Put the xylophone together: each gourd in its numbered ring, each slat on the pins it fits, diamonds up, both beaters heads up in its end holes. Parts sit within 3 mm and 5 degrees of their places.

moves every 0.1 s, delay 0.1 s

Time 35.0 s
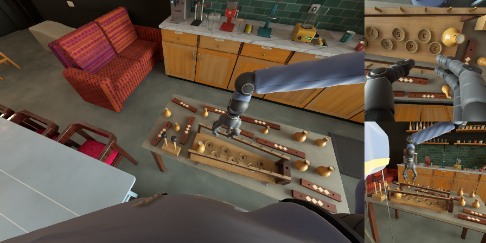C555 R572679354499600500406500535046t500465677i515533678m485533678e666547329

R557503507e539500453
R557505506e534501454
R557504507e531501455
R556506505e528504456
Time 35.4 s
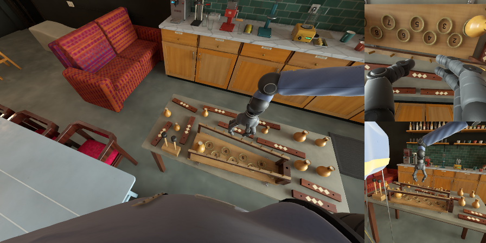C555 R593681357499600500406499535046t500465677i515533678m485533678e677546315

R557502507501501499500e524499459
R557505505
R557504506
R556504506
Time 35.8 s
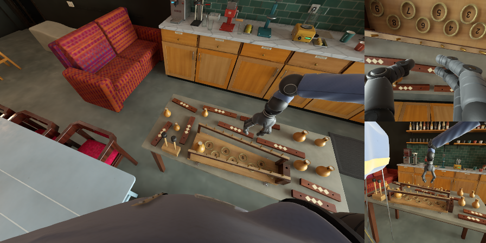C555 R620685360499600500406499535046t500465677i515533678m485533678e689549294

R557504507e513502469
R556504506e510502474
R557504506e509502476
R557504506e509508477
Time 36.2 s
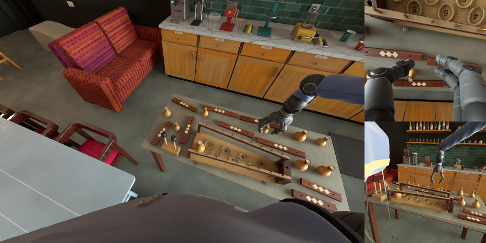C555 R641686363499600500406499535046t500465677i515533678m485533678e693548284

R557504506e507511480
R557505505
R557503506
R556504506
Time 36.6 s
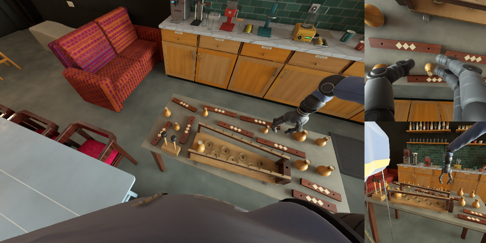C555 R665689366499600500406499535046t500465677i515533678m485533678e696551275

R556504506
R556504506e500502502
R557504505e499500506
R557503506e497501508
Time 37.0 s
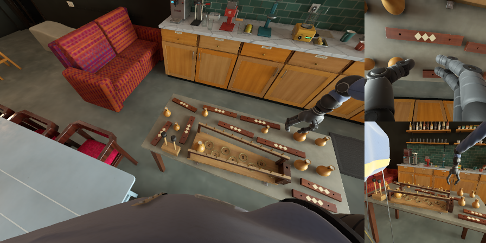C555 R689692369499600500406499535046t500465677i515533678m485533678e697553273

R556504506e496503512
R555504506500501499500
R551504506
R540506504
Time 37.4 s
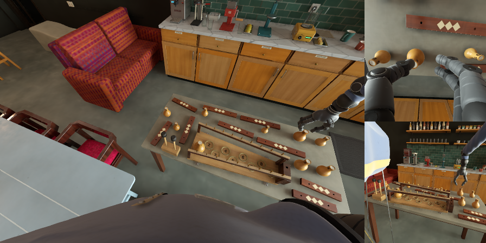C555 R715694372499600500407499536046t500465677i515533678m485533678e695554278

R528510502501500498500
R513513501
R504514499
R499509499
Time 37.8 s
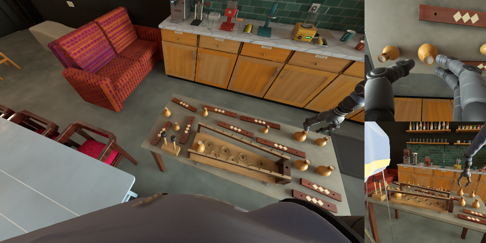C555 R723700373500600500407500536046t500465677i515533678m485533678e693556282

hold
hold
hold
hold
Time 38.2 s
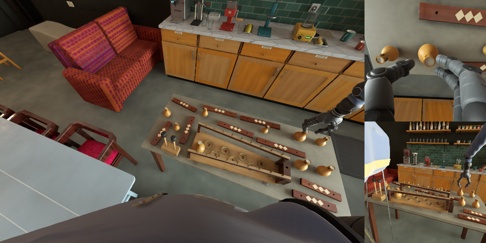C555 R723701373500600500407500536046t500465677i515533678m485533678e694557282

hold
R498497500
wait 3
R497501501500501500500
R494505503
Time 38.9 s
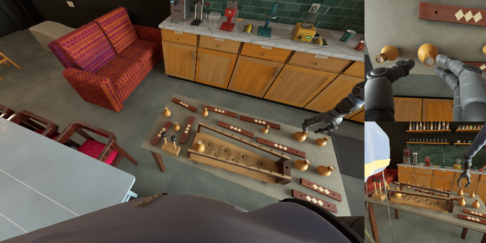C555 R723701373500600500407500536046t500465677i515533678m485533678e694557282

R495512502
R498518500
R499517498e494510515
R499512499500500500500
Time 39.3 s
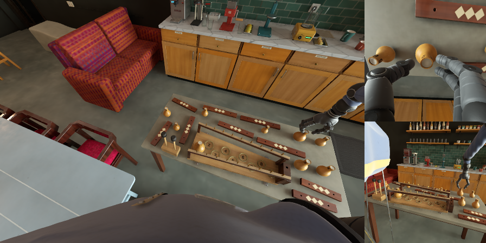C555 R722707374500600500407500537046t500465677i515533678m485533678e692560286

R499505499
hold
hold
hold
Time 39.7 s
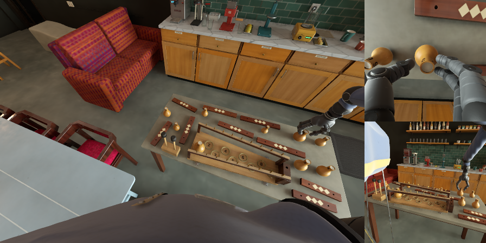C555 R722710374500600500407500537046t500465677i515533678m485533678e691561287

R499499499t500505500i500496500m500495500
Rt500506500i500495500
Rt500506500i500495500m500494500
Rt500506500i500495500m500494500
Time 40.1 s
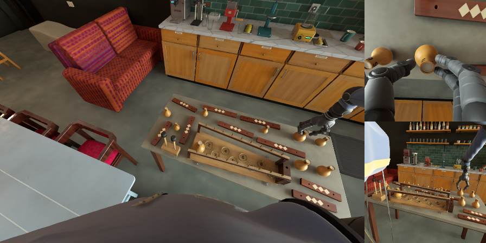C555 R722711374500600500407500537040t500468677i515531678m485530678e691561287

R498498499t500506500i500495500m500495500
Rt500506500i500495500m500494500
Rt500506500i500495500m500494500
Rt500506500i500495500m500494500
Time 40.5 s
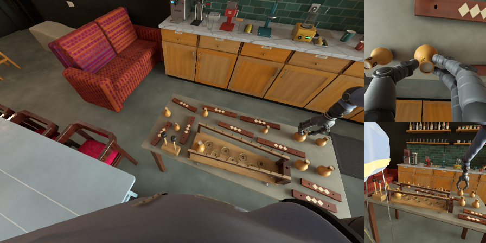C555 R722711374500600500407500537027t500476677i515525678m485524678e691561287

Rt500501500i500495500m500500499
Rt500503499i500499500m500497499
Rt500508497i500496498m500493498
Rt500511496i500495498m500492498
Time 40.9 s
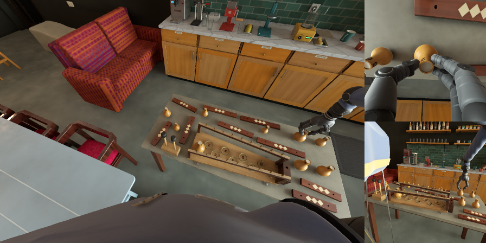C555 R722711374500600500407500537023t500477677i515522679m485522678e691561287

Ri500494498
R499496499m500492498
R498490499t500509497
R494482498
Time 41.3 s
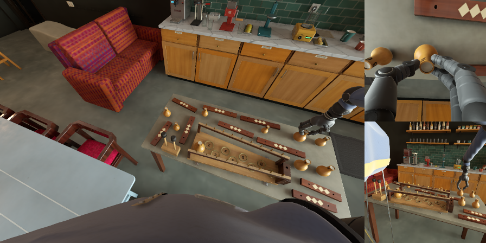C555 R722711374500600500407500537021t500479677i515522678m485522678e691561287

R483476497
R471474496
R459475496i500493498m500491497
R450478495t500511496e503491491
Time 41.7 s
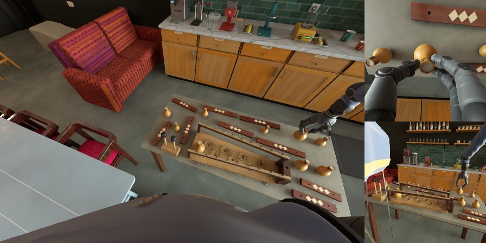C555 R715703374500600500407500537021t500479677i515522678m485522679e694557281

R446480494t500512495i500491497m500490496e502492493
R445481495m500489496e501494495
R446481494e501497498
R446481494t500512496e500496499
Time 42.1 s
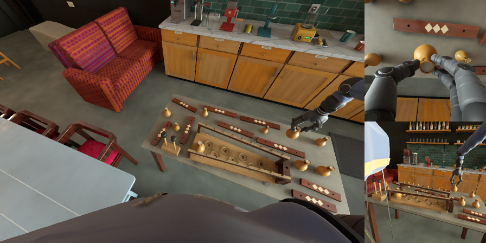C555 R695695372501600501407501537020t500479676i515522678m485521678e696553276

R447480494
R446480495
R445480494
R445480495
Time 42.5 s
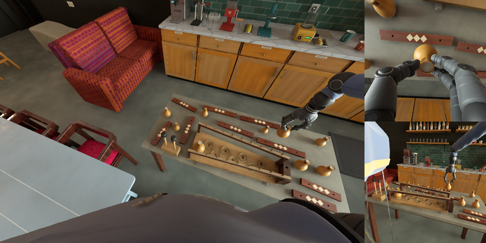C555 R673687370501600501407501537020t500479676i515522678m485521678e696551275

R445481494e496494512
R446481495e495494515
R446480494e493494518
R445480494e493496519
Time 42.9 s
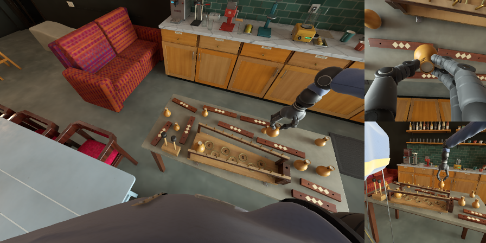C555 R651680368501600501407501537020t500479677i515522678m485521678e695549279

R445480494e492494521
R446481494e491494523
R446480495e491495523
R446480495e488494527
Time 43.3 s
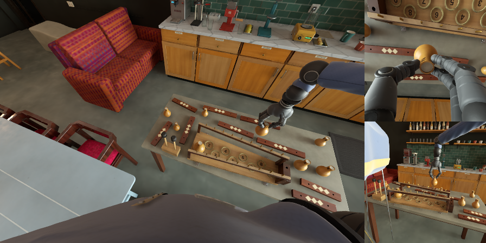C555 R629672365501600500407501537020t500479677i515522678m485521678e692547287

R445481494e486495529
R445480495e485490531
R445481494e483493532
R445479495e479488535
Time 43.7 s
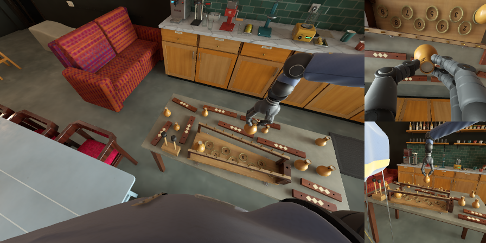C555 R607664363501600501407501537020t500479677i515522678m485521678e686543300

R445483494e476479537
R445484494e471476539
R444490494e470486539
R443497494e468497540
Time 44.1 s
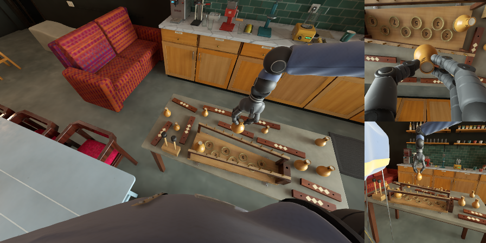C555 R582657361501600501407501537020t500479677i515522678m485521678e671534321

R447509494e467506539
R452522494e468514537
R462536496e472525531
R471544497e480531523
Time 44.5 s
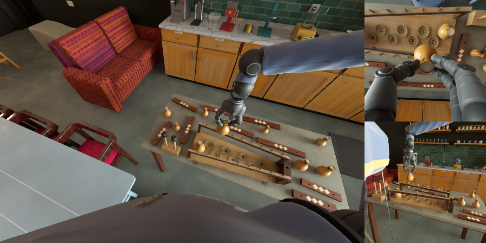C555 R562663359501600500407501537020t500479677i515522678m485521678e656538338

R483547497e487535514
R491543498
R496534498
R498522499
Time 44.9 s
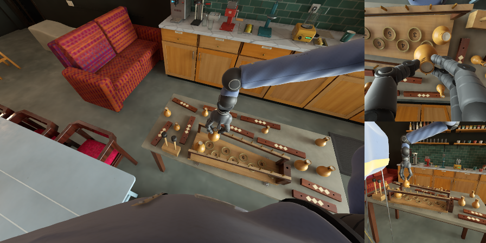C555 R555682358501600499407501537020t500479677i515522678m485521678e650551344

R499509498e508517494
R500502499e508510494
hold
hold
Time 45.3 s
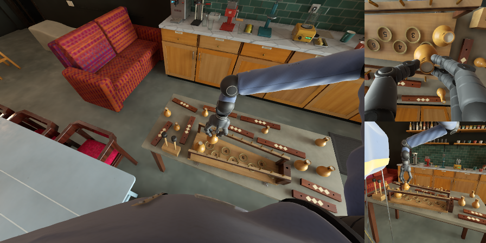C555 R555686358500600500407500537020t500479677i515522678m485521678e651555343

hold
hold
R499499498
hold
hold
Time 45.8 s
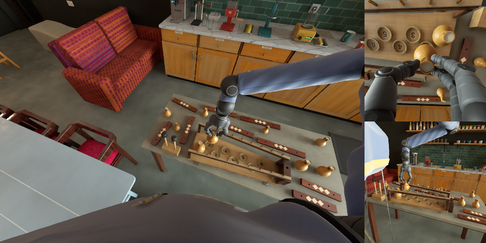C555 R555686358500600500407500537020t500479677i515522678m485521678e651555343

R499499499
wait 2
R499505499500500501500
R498514499
R498525499501500501500
R498532500
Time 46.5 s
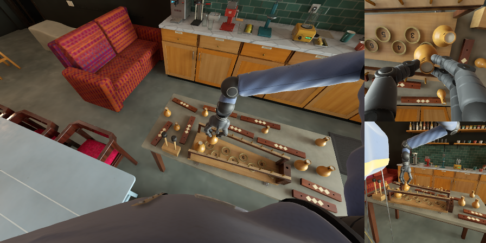C555 R555689358499600500407500537020t500479677i515522678m485521678e652557343

R499532499501500501500
R499526499e501518497
R499518499e501510498
R499511499
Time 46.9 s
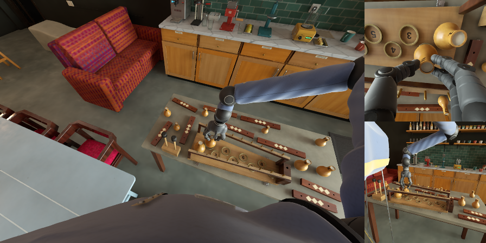C555 R555703358498600501407498537020t500479677i515522678m485521678e650567343

R499504499
hold
hold
R499500499500499500500t500509497i500493498m500492498
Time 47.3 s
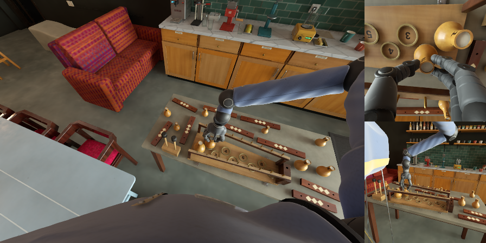C555 R555706358498600501407498537020t500479677i515522678m485521678e650568343

R499500499500498500500t500503499i500497499m500497499
R499500499500498500500t500499500i500501500m500501500
Rt500498500i500502500m500502500
Rt500497500i500503500m500503500
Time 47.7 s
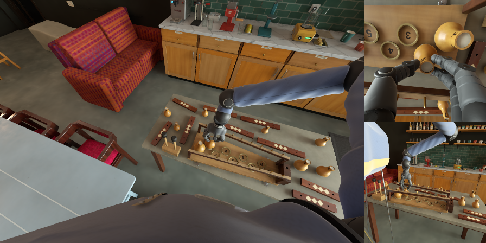C555 R555706358498600501406498535022t500478677i515522678m485522678e651568343

Rt500496500i500504500m500504500
Rt500491500i500509500m500509500
Ri500506500m500507500
Rm500504500
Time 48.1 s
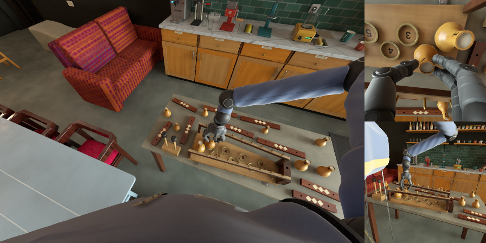C555 R555706358498600501406498534032t500473677i515527678m485527678e650568342

R499498499t500497500i500502500m500502500
R499491499i500502500
R500482499
R502469498
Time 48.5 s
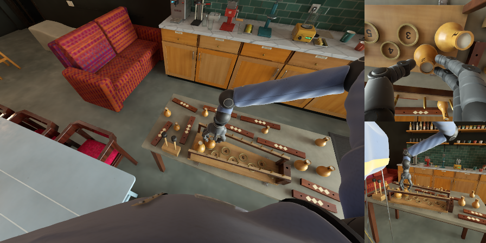C555 R555704358498600501406498535043t500467677i515532678m485532678e651566342

R505458497e514473492
R513451495e520467486
R522450493
R532457490
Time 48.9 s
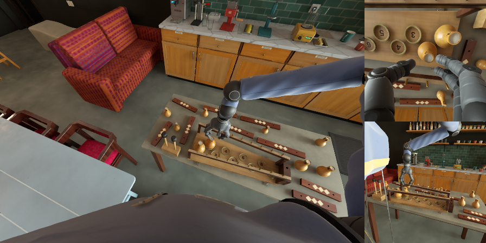C555 R558689357498600501406497535044t500466677i515533678m485532678e656557339

R541465489
R549477486e543484451
R552487485e540489449
R554496485e538498446
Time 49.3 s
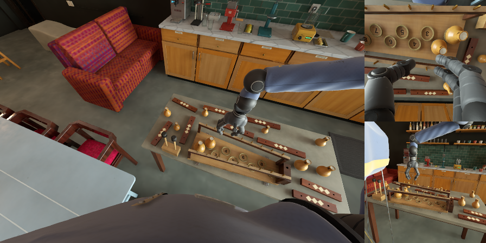C555 R574675353497600501406497534044t500466677i515533678m485532678e671548323

R553502485e536504444
R554505485500500499500e533505443
R554505485e530505442
R554506485500501498500e526506444
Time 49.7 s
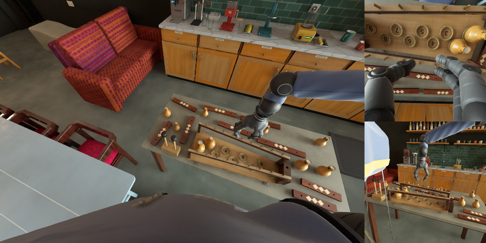C555 R596675347498600501406497534044t500466677i515533678m485532678e686547300

R554506484e523506444
R553506485e520506444
R554505484e518506442
R554505485e515506443
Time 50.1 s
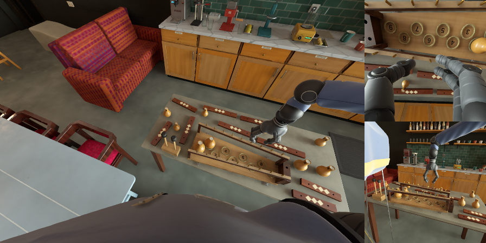C555 R622678341498600501406498535044t500466677i515533678m485532678e698550271

R553506484
R554506485
R554506485
R554505485500501499500
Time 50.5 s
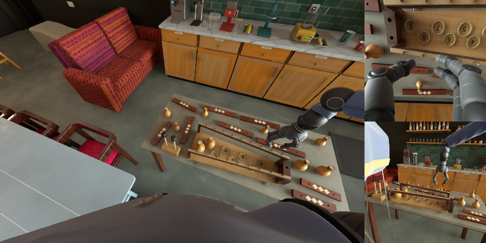C555 R642681336498600501406498535044t500466677i515533678m485532678e701552255

R553505484
R554505484
R554505485500500498500
R553505485
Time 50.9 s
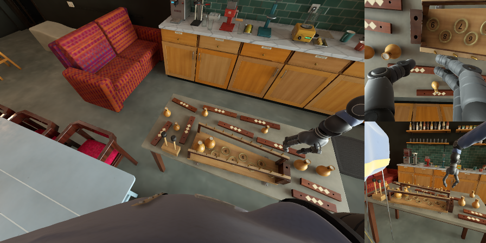C555 R667684329498600501407498536044t500466677i515533678m485532678e702555234

R552506485
R552510485e498504479
R549514486e498505485
R538523489500501499500
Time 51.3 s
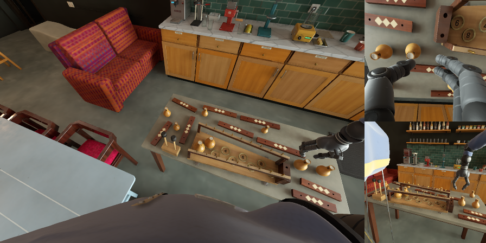C555 R689688324499600500407499536044t500466677i515533678m485532678e701556225

R525530492
R512529495
R504521498
R499510500
